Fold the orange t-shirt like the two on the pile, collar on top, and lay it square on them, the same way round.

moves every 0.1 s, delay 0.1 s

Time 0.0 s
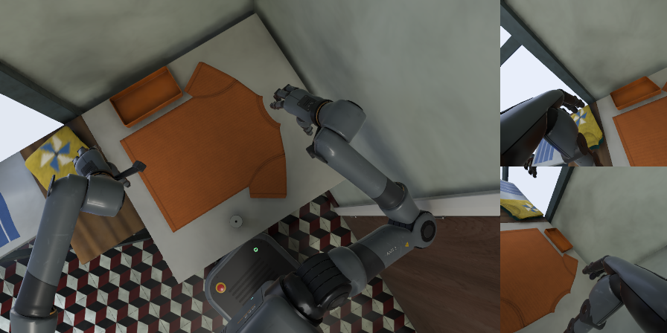C583 R528740312500600501428500569096t517487622i529606624m506607625r482607621e600737239 L412735279500600499572499430096t517513622i529394623m506393625r482393621e399685177

hold
R500497500 L500497500
R500490500e500491500 L500490500e500491500
R500482500e500482499 L500482500e500482500
R500478499e500477499 L500478499e500477500
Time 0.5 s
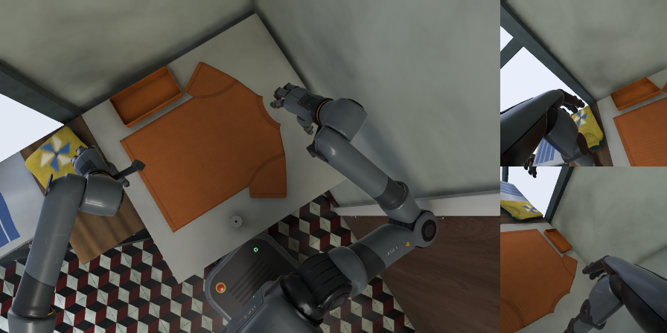C583 R528737312500600501428500569096t517487622i529606624m506607625r482607621e600735240 L412732279500600499572499430096t517513622i529394623m506393625r482393621e399683177

R500479499e500478499 L500480499e500479500
R500484499e500482499 L500483500e500482500
R500492500e500491499 L500492500
hold
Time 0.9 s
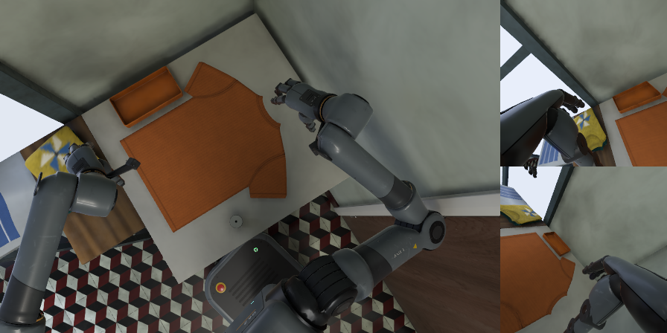C583 R528729312500600501428500569096t517487622i529606623m506607625r482607621e600726239 L412724279500600500572499430096t517513622i529394623m506393625r482393621e399674177

L499500500
hold
hold
hold
hold
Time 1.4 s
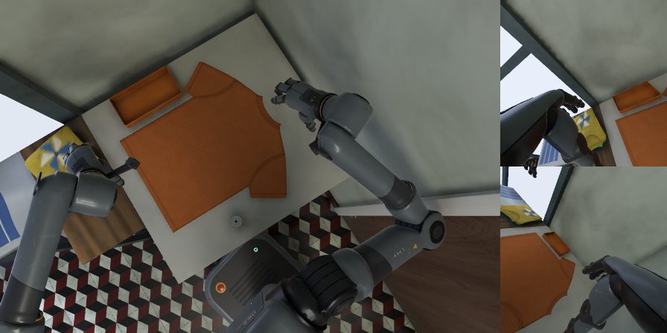C583 R528729312500600501428500569096t517487622i529606623m506607625r482607621e600726239 L412724279500600499572499430096t517513622i529394623m506393625r482393621e399673177

L500501500501498498500
L501503500502496496500
L501505499503494495500
L501506498504492493500
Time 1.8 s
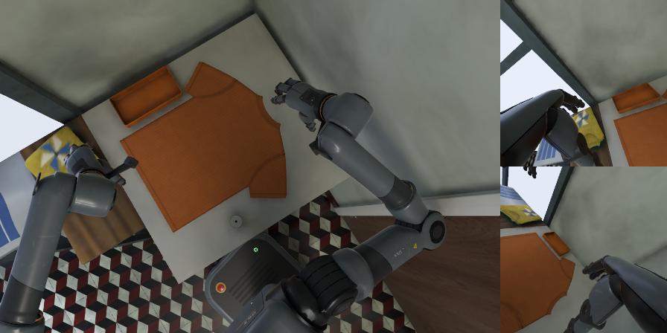C583 R528729312500600501428500569096t517487622i529606623m506607625r482607621e600726239 L412725279504600502574498433096t517513622i529394623m506393625r482393621e399674176

L502507498504490491500
L502509499505488489500
L502511499506485487500
L502512498506482485500
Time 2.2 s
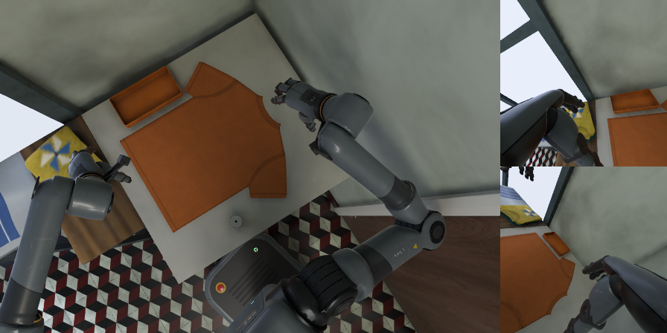C583 R528729312500600501428500569096t517487622i529606623m506607625r482607621e600726239 L414728278518598510584490446096t517513622i529394623m506393625r482393621e397677175

L502512497507480484500
L501513496507478483500
L501513495507476481500
L500515494506474479500
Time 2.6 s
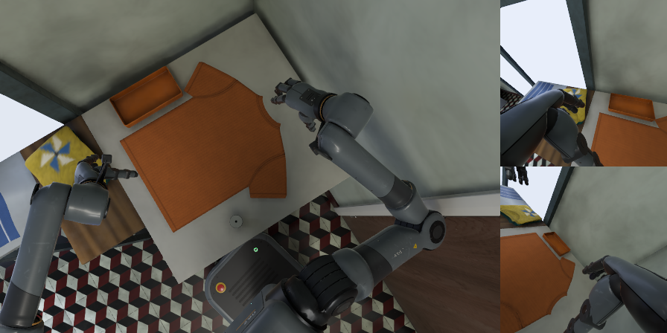C583 R528729312500600501428500569096t517487622i529606624m506607625r482607621e600726239 L415734278536589528592472473096t517513622i529394623m506393625r482393621e394682172

L498515494505472479500
L498516493505469478500
L498517491505468478500
L497518489504466477500
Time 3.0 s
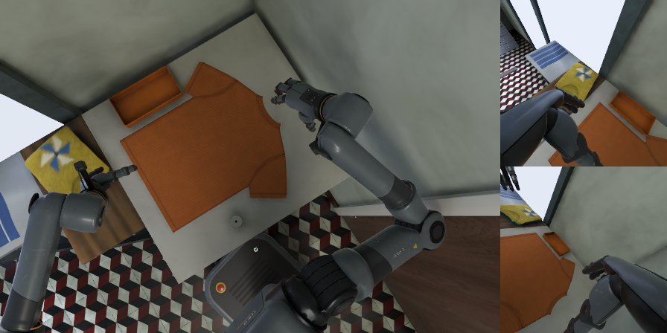C583 R528729312500600501428500569096t517487622i529606624m506607625r482607621e600726239 L415740276544572553582443510096t517513622i529394623m506393625r482393621e391689168

L495518488502464476500
L495519486501463475500
L495519484500463476500
L496520482498462476500
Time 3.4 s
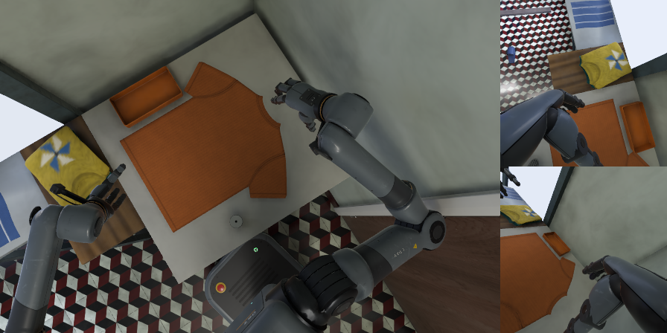C583 R528729312500600501428500569096t517487622i529606623m506607625r482607621e600726239 L413747271531556577540419543096t517513622i529394623m506393625r482393621e389697162

L496521480497461476500
L498521479496461475500
L499521477494461476500
L501521476493462477500
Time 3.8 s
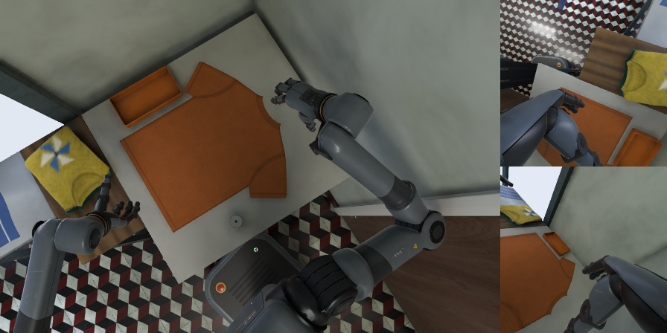C583 R528729312500600501428500569096t517487622i529606623m506607625r482607621e600726239 L410757262503555584479419554096t517513622i529394623m506393625r482393621e387705154

L502520476492462477500
L504519475491463477500
L505518475490464478500
L507517475489466479500e502516484
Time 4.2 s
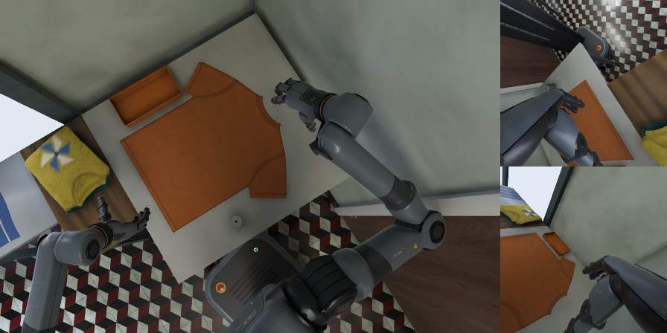C583 R528729312500600501428500569096t517487622i529606623m506607625r482607621e600726239 L410766251479569569427442536096t517513622i529394623m506393625r482393621e386710147

L508515476489467480500
L509513477489468481500
L510511479489471482500
L510510481488473483500e503511487
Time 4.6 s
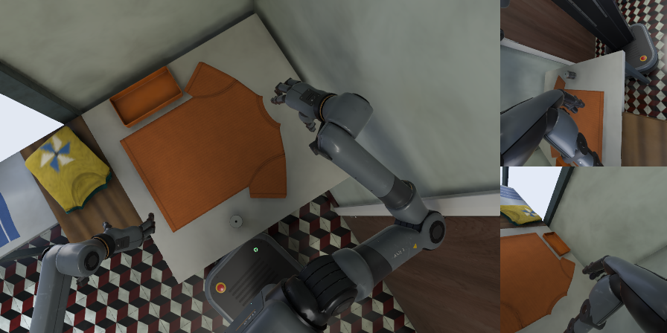C583 R528729312500600501428500569096t517487622i529606624m506607625r482607621e600726239 L414772240474586543404471500096t517513622i529394623m506393625r482393621e387716139

L510509482489474484500
L510507484490477485500
L510505486490479487500
L509504488490481488500
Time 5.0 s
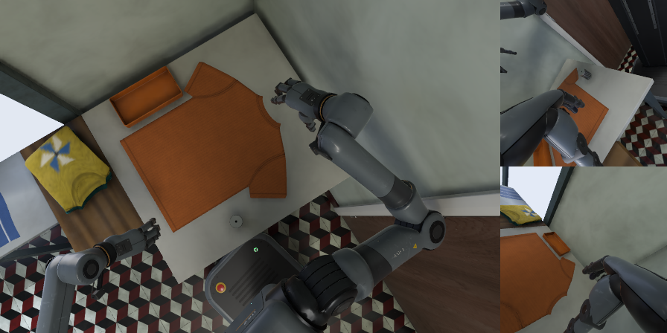C583 R528729312500600501428500569096t517487622i529606623m506607625r482607621e600726239 L418776231483597519406490467096t517513622i529394623m506393625r482393621e388719133

L508503490492484489500e503506491
L506503491493487491500e503507492
L505502492494489493500e502504494
L504501495496491495500e501502495
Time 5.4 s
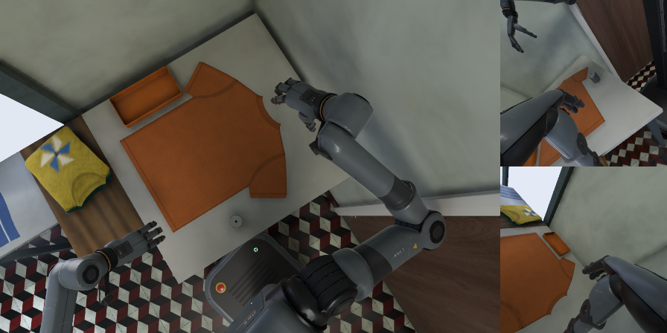C583 R528729312500600501428500569096t517487622i529606623m506607625r482607621e600726239 L422778226495600504415498447096t517513622i529394623m506393625r482393621e389721130

L503500497497494496500
L502500498498497498500
hold
hold
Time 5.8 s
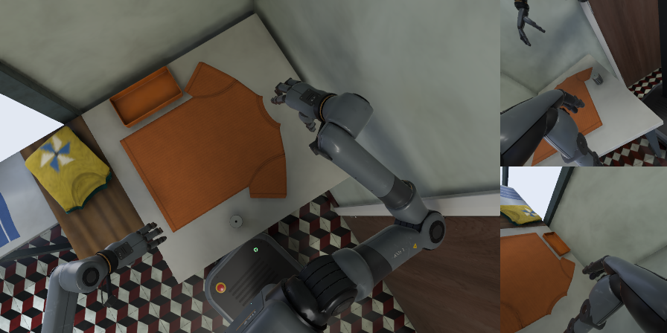C583 R528729312500600501428500569096t517487622i529606623m506607625r482607621e600726240 L423778225500600500420500440096t517513622i529394623m506393625r482393621e389722128

hold
R500501500
R501510498499497499500
R503526494498493497500
R505543488498488495500e500515483
R505558480497482494500e497522477
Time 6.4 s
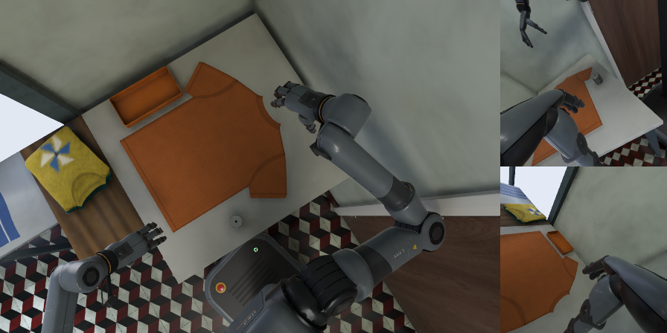C583 R529734311502600499424502565096t517487622i529606623m506607625r482607621e601727238 L423778225500600500420500440096t517513622i529394623m506393625r482393621e389722128

R503569472496478495500e496525471
R499574463496475496500e494525466
R493573454497472499500e492525463
R487566449498471502500e490523462
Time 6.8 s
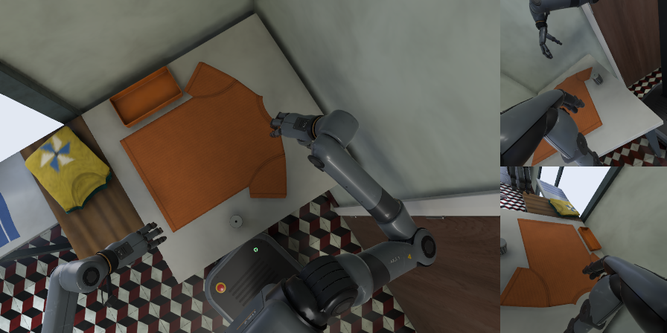C583 R531763299511599496408512538096t517487622i529606623m506607625r482607621e599738225 L423778225500600500420500440096t517513622i529394623m506393625r482393621e389721128

R483558447499472505500e488520462
R480546451500476507500e487516466
R480533458501480507500e488512472
R484522468501485506500e490508479
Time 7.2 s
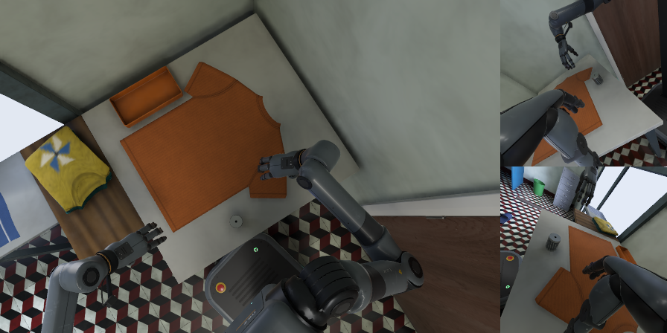C583 R523789277506600498400506498096t517487622i529606623m506607625r482607621e594746209 L423778225500600500420500440096t517513622i529394623m506393625r482393621e389721128

R489513481500491504500e493505487
R495505492500497502500e497502495
hold
L501500500
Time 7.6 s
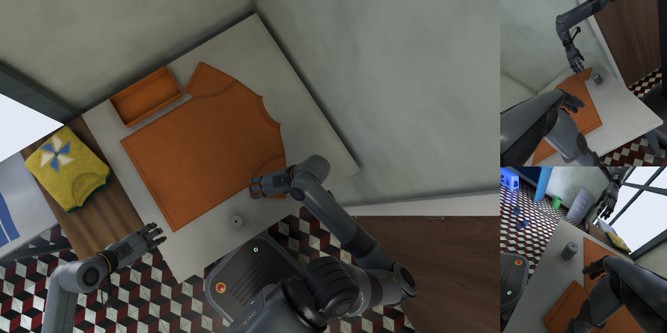C583 R518796268500600500401500483096t517487622i529606623m506607625r482607621e591749202 L423778225500600500420500440096t517513622i529394623m506393625r482393621e389721128

hold
Rt500501501i500499501m500498500r500498500 Lt500499501i500501501m500502500r500502500
R500501500t500507502i499493501m500493500r501493500 L502502502t500493502i499507501m500507500r501507500
Rt500511501i499489501m500488500r501488500 L504504505t500489501i499511501m500512500r501512500
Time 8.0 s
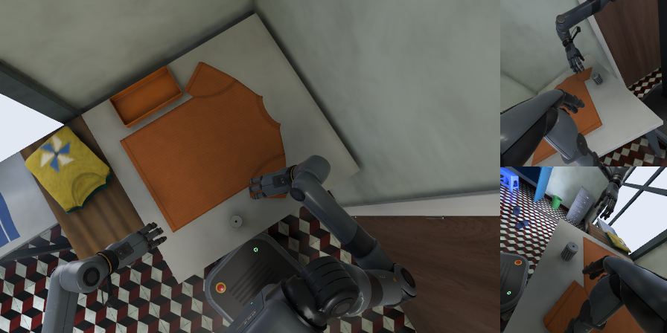C583 R518795268500600500401500483096t517488622i529605624m506606625r482605621e591749202 L424778225500600500420500440096t517512622i529395624m506394625r482395621e389721128

R500502500t500514501i499486500m500488500r501488500 L506505507t500486501i499514500m500512500r501512500
R501503500t500512500i499488500m500488500r501488500 L508506508500501500500t500488500i499512500m500512500r501512500
R501504500t500512500i499488500m500488500r501488500 L509508509t500488500i499512500m500512500r501512500
R500504500t500513500i499488500m500488500r501488500 L509509510500501500500t500487500i499512500m500512500r501512500
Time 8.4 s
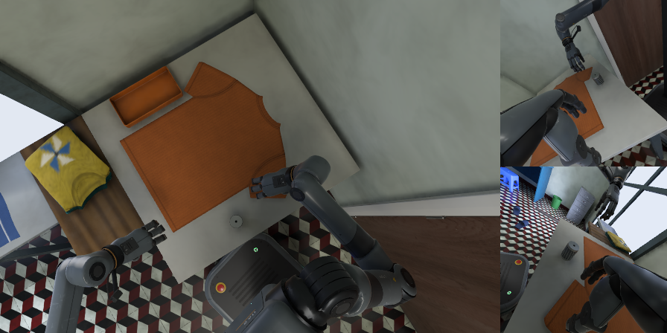C583 R518797268500600500401500483068t517504624i527588625m506590625r484590621e591749202 L427781228500600500419500441068t517496624i527412625m506410625r484410621e390723131

R500504500t500506500i500495500m500490500r500495500 L510510510t500494500i500505500m500506500r501506500
R500505500t500504500i500496500m500495500r500495500 L510511511500501500500t500496500i500504500m500505500r500505500
R500505499t500503500m500497500 L510512511500502500500t500497500m500504500r500503500
R500505499t500505500i500496500 L510513511t500495500i500504500m500502500
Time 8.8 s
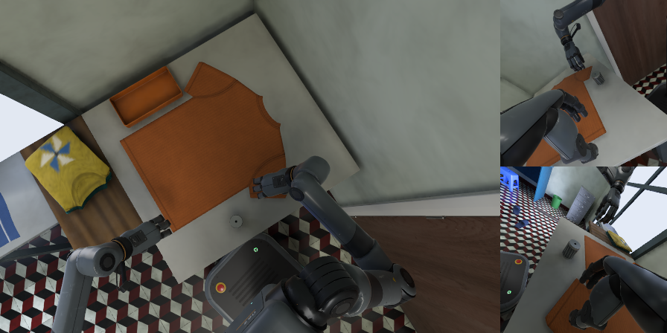C583 R518799268500600500401500484050t517513624i526579625m506579625r484580621e590749202 L431785233500600500418500442050t517487624i526421625m506420625r484420621e391726137

R500505499t500499500i500499500 L510514510500501500500t500501500i500501500m500501500
R500505500t499500500 L509514510500501500500t499500500m500501500
R500505500 L508515509501501500500
R500505500t500501500 L508516508501502500500t500499500
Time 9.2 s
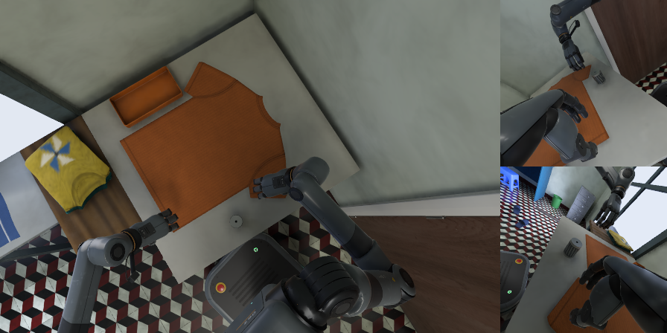C583 R518801268500600500401500483047t517515624i526577625m506578625r485579621e590749202 L435791237500600499417500444046t517485624i526423625m506422625r485421621e393730143

R500505499 L507516507
R500505499 L506515507500501500500
R500505500 L505514505500501500500
R500504500 L504514505500501500500
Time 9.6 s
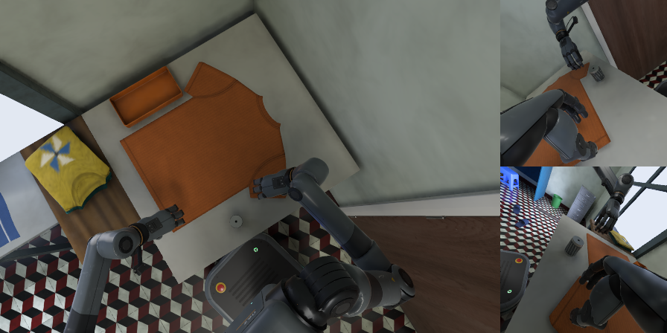C583 R518803268500600500401500484046t517515624i526578625m506578625r485579621e590749201 L438798240500600500416500446046t517485624i526422625m506422625r485421621e395734147

R500503500 L503513504
R500503499 L503511503500501500500
R500503499 L502509502
R500503500499500500500 L502507502
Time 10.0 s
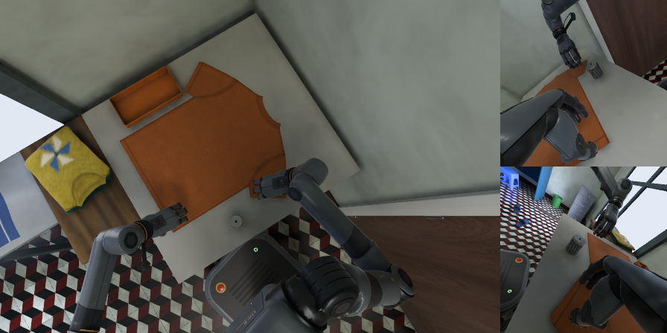C583 R518805268500600500401500483046t517515624i526578625m506578625r485579621e590749201 L440804242500600499415500447046t517485624i526422625m506422625r485421621e398737150

L501505501
hold
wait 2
R500500500 L501500500
R500501500 L503502502
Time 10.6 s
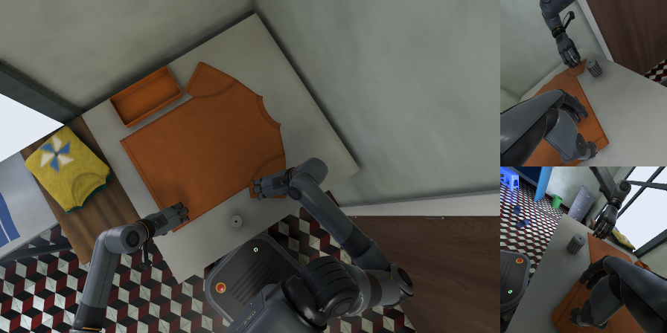C583 R518805268500600499401500483046t517515624i526578625m506578625r485579621e590750202 L440806242500600500415500447046t517485624i526422625m506422625r485421621e399738151

R499502500 L505503503
R498503500 L505503503
R498503500 L503503502
R499502500 L501503501
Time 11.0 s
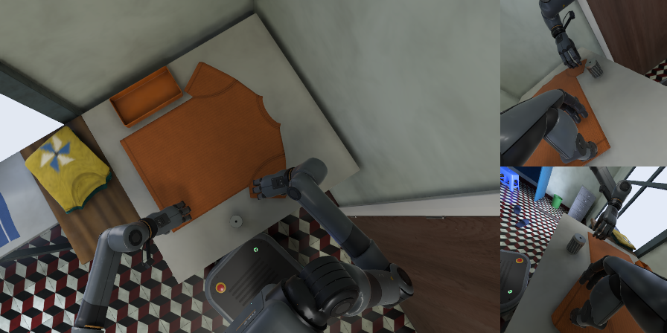C583 R518806268500600499401500483046t517515624i526578625m506578625r485579621e589750202 L442807243500600500415500447046t517485624i526422625m506422625r485421621e399738152

R500502500 L500503501
R500503500 L500503500
R500503500 L501503500
R500503500 L500504500
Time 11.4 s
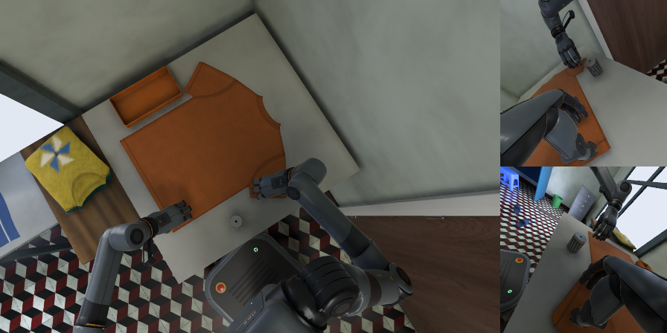C583 R518807268500600499401500483046t517515624i526578625m506578625r485579621e589750202 L442808244500600500415500447046t517485624i526422625m506422625r485421621e400739152

R500502499 L500504500
R500502499 L500503500
R500503500 L500503500
R500503500 L500503500
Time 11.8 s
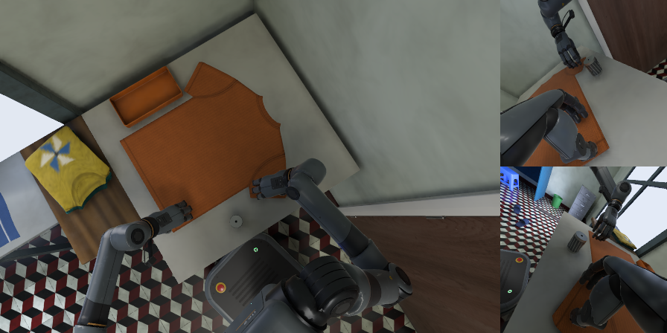C583 R518808268500600499401500483046t517515624i526578625m506578625r485579621e589750202 L442810244500600500415500447046t517485624i526422625m506422625r485421621e400740153

R500502500 L500503500
R500502500 L500503499
R500503500 L500503499
R500503500 L500503500
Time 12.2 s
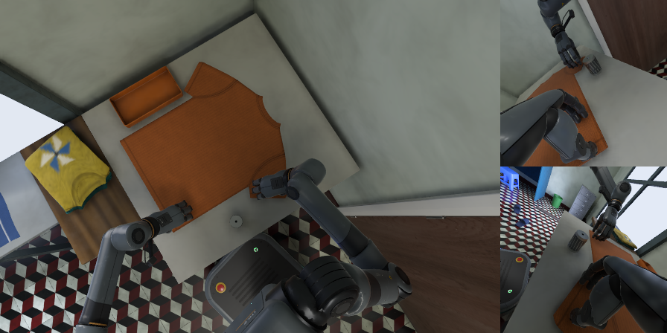C583 R517810268500600499401500483046t517515624i526578625m506578625r485579621e589751202 L442811244500600500415500447046t517485624i526422625m506422625r485421621e401740153

L500503500
R500501500
hold
hold
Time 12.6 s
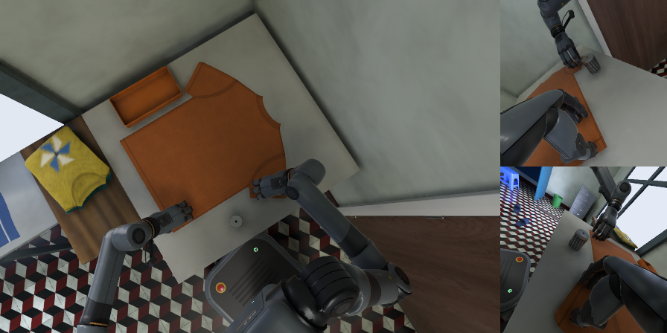C583 R517811268500600499401500483046t517515624i526578625m506578625r485579621e588751202 L442812244500600500415500447045t517485624i526422625m506422624r485421621e401741153

hold
R500501500 L500502500
R500502500 Li500499500m500499500
R500502500 L499503500
R500502500
R500503500
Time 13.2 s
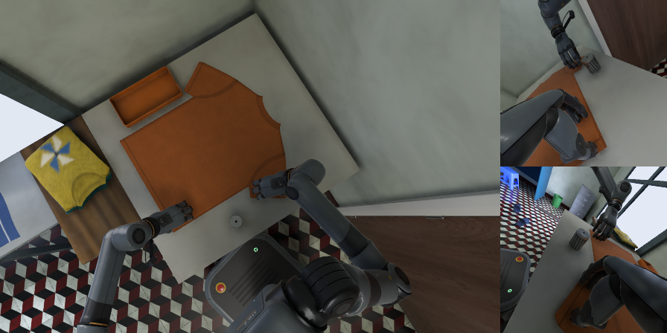C583 R518811268500600499401500483046t517515624i526578625m506578625r485579621e588751202 L442812244500600500415500447046t517485624i526422625m506422624r485421621e401741153

L500503500
hold
hold
Ri500501500 Lm500499501
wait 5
R501502500t500501500
hold
R500502500
hold
Rt500502500i500499500m500499500r500498500 Lt500498500i500501501m500501501r500502500
Rt500505500i500495500m500495500r500495500 L500504500t500495500i500505500m500505500r500505500
R499503500 L501504501
Rt500505500i500495500m500495500r500495500 L501503501t500495500i499506500m500505500r500505500
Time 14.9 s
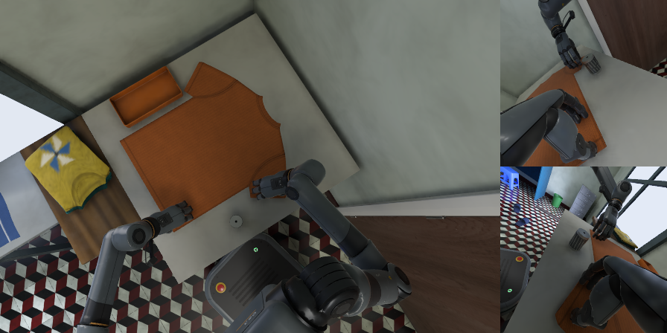C583 R518811268500600499401500484044t516516624i526577625m506577625r485577621e588751202 L442812244501600500415501447043t517484624i526424625m506424625r485423621e401741153

R498502500t500505500i500495500m500495500r500495500 L502503501t500495500i500505500m500505500r500505500
Ri500495500m500495500r500495500 L502504502i499505500m500505500r500505500
R498503500t501505500i500495500m500495500r500495500 L502504502t500495500i499506500m500505500r500505500
Rt501505500i500495500m500495500r500495500 L502503501t500495500i499505500m500505500r500505500
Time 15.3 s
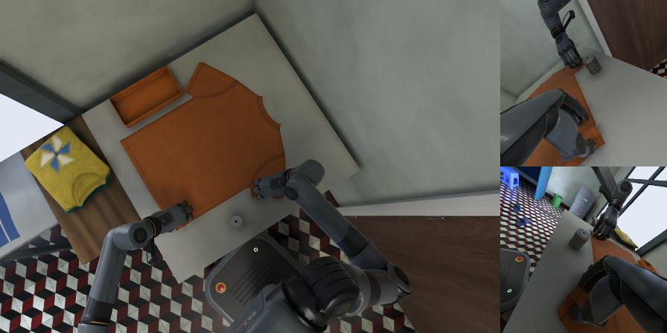C583 R517811268500600499401500484034t516520624i526570625m506571625r485570621e588751202 L443812245500600500415500447033t516480624i526430625m506430624r485430621e402741154

R499503500t501506500i500495500m500495500r500494500 L501503501t500494500i499506500m500505500r500505500
R498503500t500506500i500495500m500495500r500494500 L501504501t501494500i499506500m500505500r500505500
Rt500506500i500495500m500495500r501494500 L502504501t501494500i499506500m500505500r500505500
R499503499t500506500i500495500m500495500r501494500 L502504501t501493500i499507500m500505500r500505500
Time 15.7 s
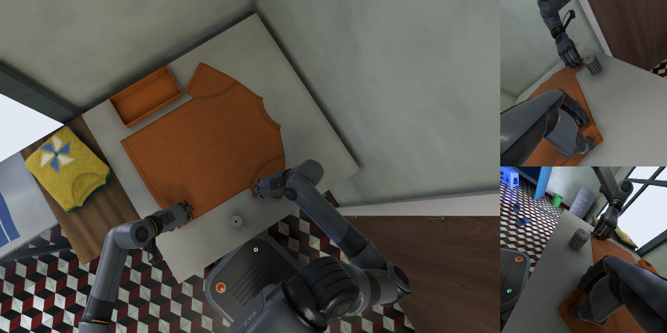C583 R516811268500600500401500484024t517524624i525565625m506565625r486563621e588751203 L444812245500600500415500447022t516475624i525437625m506435625r486436621e402741154

R498502500t500507500i500495500m500494500r501494500 L502504501t500493500i499507500m500505500r500505500
R498503500t501507500i500495500m500494500r501494500 L501504501t500493499i499507499m500505500r500506500
R498503500t501508500i499495500m500494500r501494500 L501504501t500493499i499508499m500505500r501506500
R499503500500500500500t500508499i499494499m500494499r501494500 L502504501t500494500i499507499m500505500r501506500
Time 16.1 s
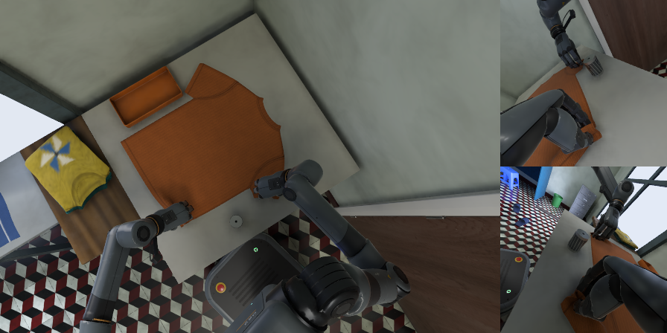C583 R516811267500600500401500483012t516530624i525559625m506559625r487556621e588751203 L445812246500600500415500447009t517468624i524444625m506441625r486442621e402741155

R499503500t500508499i499494500m500494499r501494499 L502504501t500495500i499506499m500505500r501506500
R499503500t500508499i499495500m500494499 L501504501t501498500i500505499m500506500r501506500
Rt500502499i499494499m500494499 Lm500506500
Ri500494498m500494499r500499500 L500504500m500506500
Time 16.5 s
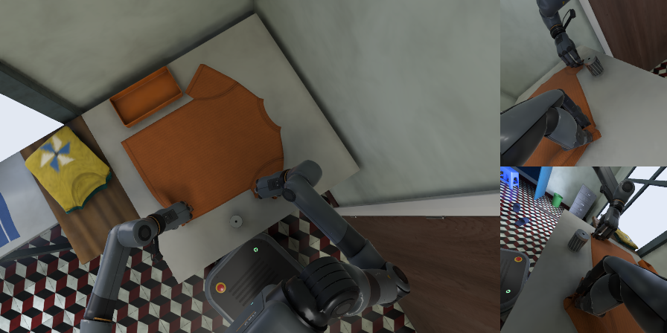C583 R515811267500600500401500483002t516535625i524553625m506554625r487549621e588752203 L446812246500600500415500447002t516466625i524448625m506447625r487450622e403741156

Rt501509498i500495499m500498499 Lt502482495i499509497m500504498
Rt503525492i499488495m500495497 L499504499t504467487i499517493m500507495
Rt505539482i498480490m500491494 L499503499t507455476i498525487m500511492
Rt507543476i498476487m500488493 Lt507456476
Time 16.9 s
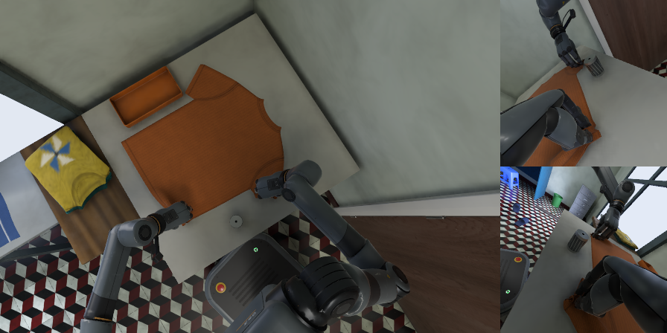C583 R515811267500600500401500483000t516536624i524551625m506552625r487548621e588752203 L446812246500600500415500447000t516465624i524449625m506449625r487452621e403741156

Ri498475487 L500504500
R500502500
L500503500
Rt507541477 Lm500513493
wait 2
R499498502500499500500 L499501500
R498493504500498500500 L499499501
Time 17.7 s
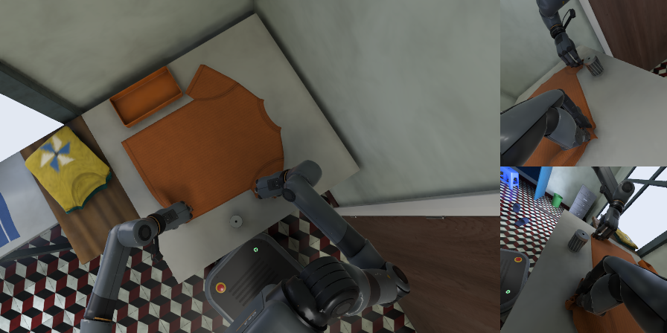C583 R515811267500600500401500483000t515539624i524552625m506552625r487548621e588752203 L446812246500600500415500447000t513462624i524451625m506448625r487452621e403741156

R497489505499498499500 L499497502
R497486505499497499500 L499494503
R497485506499497500500 L498493503
R495484508499497500500 L498492503
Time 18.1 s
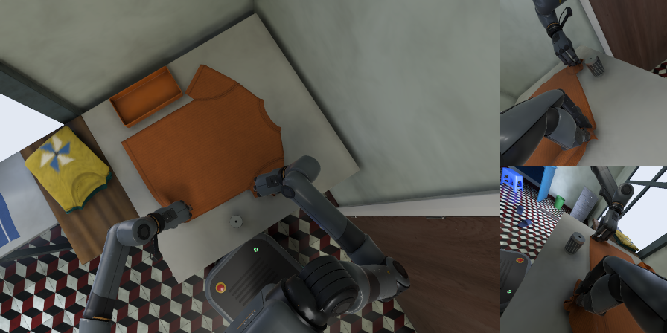C583 R514807269501600499402501480000t515539623i524552625m506552625r487548621e588752206 L446810247500600500415500447000t513462624i524451625m506448625r487452621e402740156

R494484509499496500500 L497492503500499500500
R494483510499496499500 L497492504
R493483512499496499500 L496492505
R492482514499496500500 L496492506500499500500
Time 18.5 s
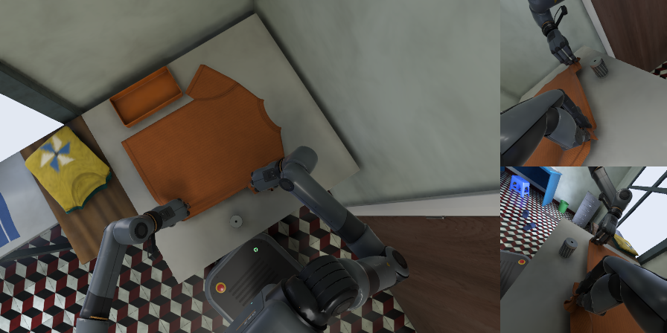C583 R512799273501600498403501475000t515539623i524552625m506552625r487548621e588752214 L445807248500600500416500446000t513462624i524451625m506448625r487452621e401739157

R491483515499496500500 L496492507
R490484516499495499500 L496492507
R489485517499495499500 L495493507500499500500
R488486519499495500500 L495493508
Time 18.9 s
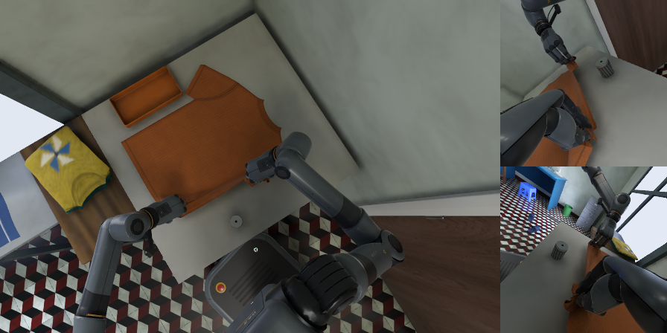C583 R508792279502600497405501468000t515539623i524552625m506552625r487548621e585753225 L443803251500600500416500446000t513462624i524451625m506448625r487452621e401737159

R487488520499495500500 L494494508
R487490520499495500500 L494495508
R491494513 L496497506
R497497505500499500500 L499498502500499500500
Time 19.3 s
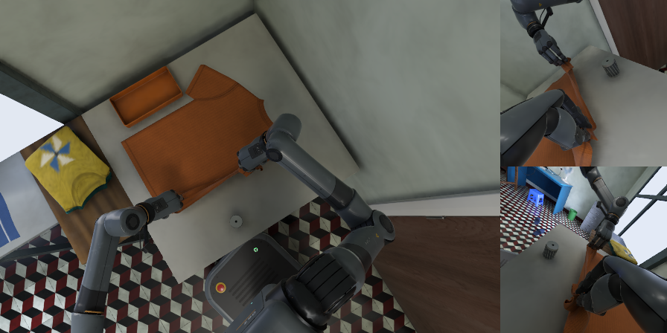C583 R503786288503600495408501461000t515539623i524552625m506552625r487548621e580753238 L440801255500600500417500445000t513462624i524451625m506448625r487452621e401736161

hold
L500500499
hold
hold
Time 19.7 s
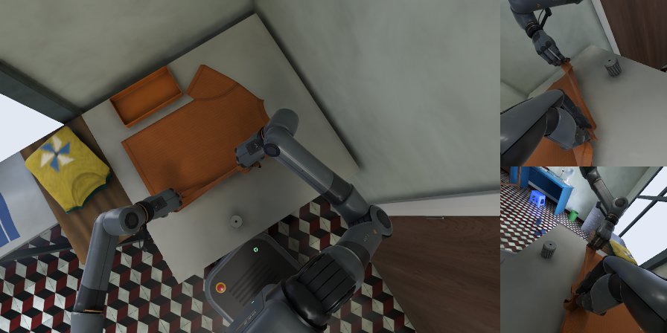C583 R502786289503600495408501460000t515539623i524552625m506552625r487548621e579752240 L440800255500600500417500444000t513462624i524451625m506448625r487452621e401736162

hold
R500500500
Rm500487493
hold
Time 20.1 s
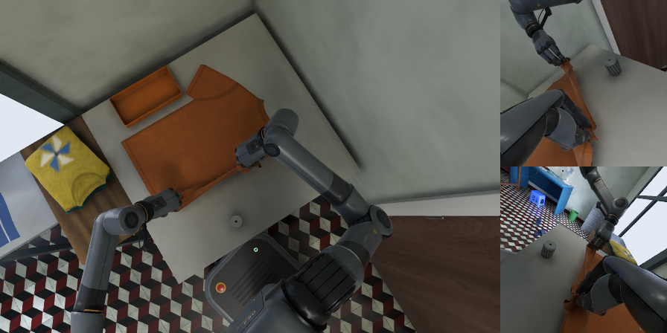C583 R502786289503600495408501460000t515539623i524552625m506552625r487548621e579753240 L440801256500600500417500444000t513462624i524451625m506448625r487452621e401736162

Re498504500 L500499500
hold
Re499507502 Le498504499
Re500510503 Le497507499
